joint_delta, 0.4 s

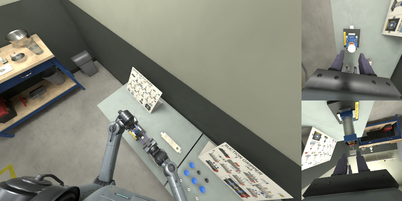R joints -24 4 -28 94 -24 -12 -16, 287 102 215, 47 78 -42, -85 52 0, 30. L joints -13 -11 5 117 -38 -105 -100, 340 190 272, 0 0 -100, 77 -64 0, 45. Torso joints 740. Base. Head 15 64. Camera 220 16 1032, 42 11 -90, 26 -97 0

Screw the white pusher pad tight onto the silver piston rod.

done
